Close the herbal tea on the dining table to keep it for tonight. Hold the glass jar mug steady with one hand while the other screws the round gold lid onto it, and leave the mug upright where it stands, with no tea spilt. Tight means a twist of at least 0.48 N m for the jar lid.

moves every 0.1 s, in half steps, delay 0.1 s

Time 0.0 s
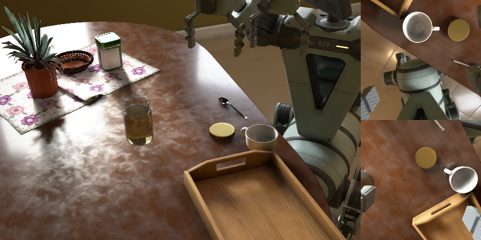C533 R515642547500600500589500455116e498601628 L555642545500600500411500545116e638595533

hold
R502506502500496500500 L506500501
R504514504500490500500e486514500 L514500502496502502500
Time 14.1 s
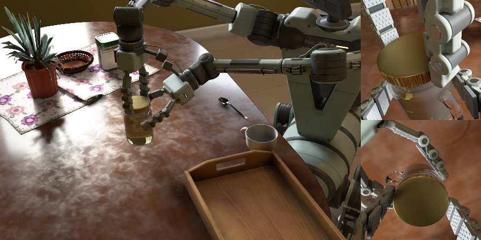C533 R462678546500600500455500411074e478629629 L463691547420541457453500588078e585648533

R500502502500522500500
hold
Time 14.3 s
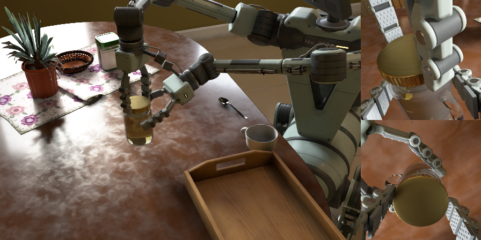C533 R462678546500600500446500416072e478629629 L463691547419541457453500588078e585648533

hold
R500502500500506500517 L500500498500494500517
hold
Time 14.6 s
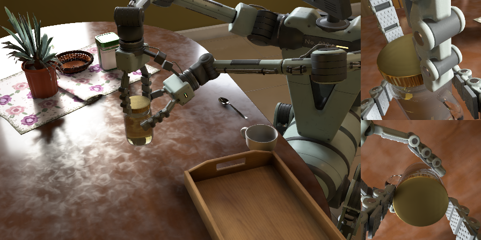C533 R462678546500600500445499416072e478629629 L463691547419541457453500588078e585648533

hold
hold
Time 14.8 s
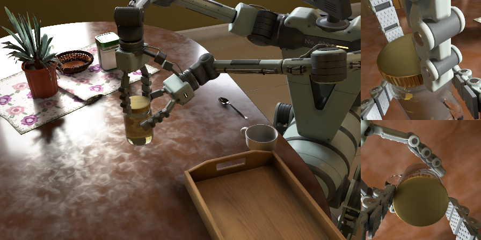C533 R462678546500600500445500417072e478629629 L463691547419541457453500588080e585648533

hold
hold
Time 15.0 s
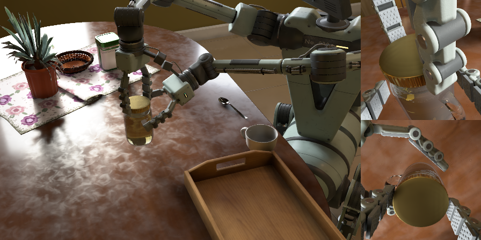C533 R462678546500600500444500417080e478629629 L463691546420541456451500587096e585648534

R500498500500502500503 L500500502500500500510
R500492500 L509498507
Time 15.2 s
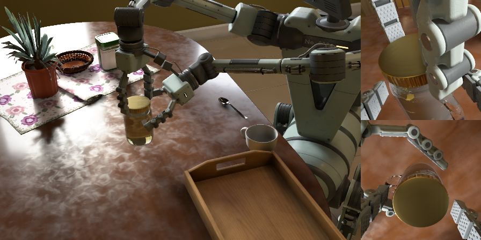C533 R462678546500600500443500418090e478629629 L463691546420541455451500587096e585648534

R500480502 L521492512500500500515
R502462502500500500503 L539484522
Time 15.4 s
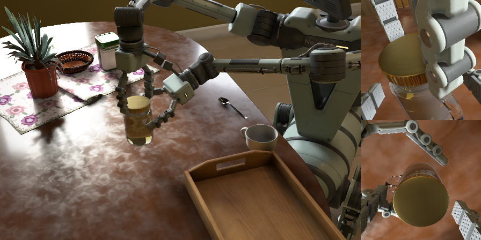C533 R462678546500600500443500418093e478629629 L464691547420541455451500587106e585648534

R504448504500500500506 L554478530
R509438509e512474499 L564470535
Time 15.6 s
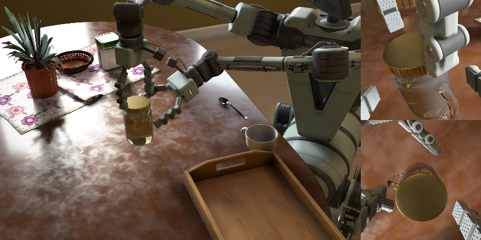C533 R462674546500600500443500418096e479628629 L468690549420541455451500587116e587646532

R513434513e514472502 L569464537
R518438514e510478503 L564462535
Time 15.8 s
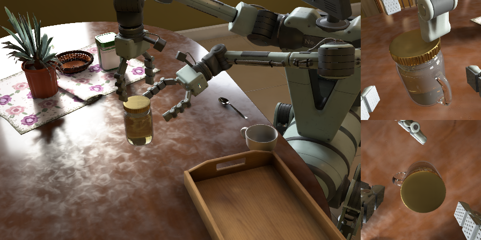C533 R463667547500600500443500418099e480625629 L475686553420540455451500587115e589642530

R518450516500500500503e509482507 L554464530
R516466514 L539472522
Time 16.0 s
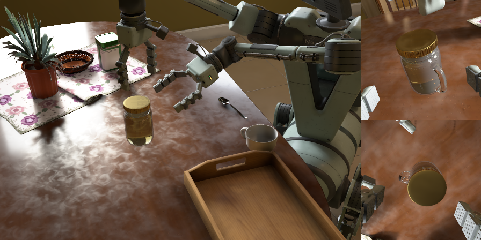C533 R465660549500600500443500418099e481623629 L482682557420540456451500587115e592638529

R513480511 L524482513
R505490506 L511492507
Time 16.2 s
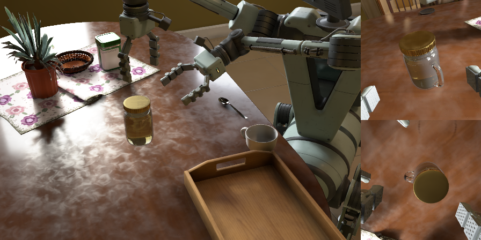C533 R467656551500600500443499418102e482621630 L487679560420540456451500587115e594636528

R500498502
hold
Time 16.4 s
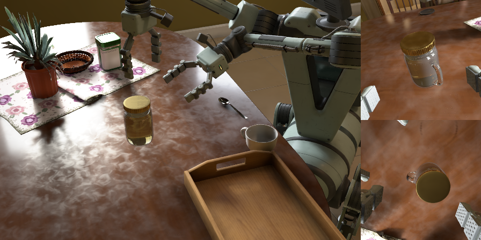C533 R467654551500600500443499418102e482621631 L488678561420541455451500587115e594635528

hold
hold
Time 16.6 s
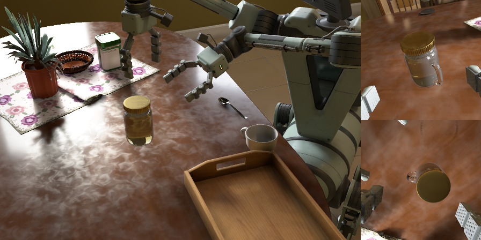C533 R467655551500600500443500418102e482621631 L488678561420541455451500587115e594635528

hold
hold
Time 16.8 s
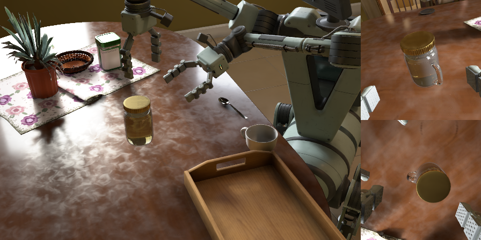C533 R467655551500600500443500418102e482621631 L488678561420541455451500587115e594635528

hold
hold
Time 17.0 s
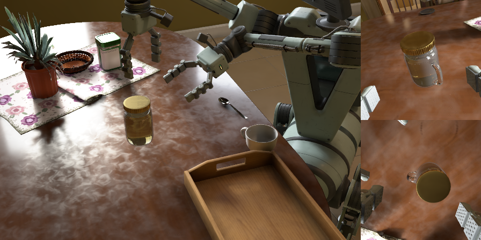C533 R467655551500600500443500418102e482621631 L488678561420541455451500587115e594635528

hold
hold
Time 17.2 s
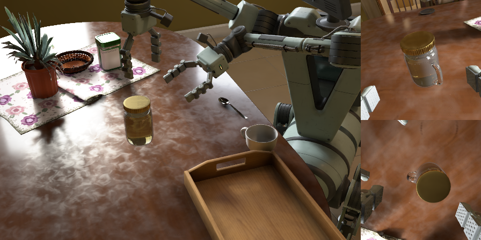C533 R467655551500600500443500418102e482621631 L488678561420541455451500587115e594635528

done
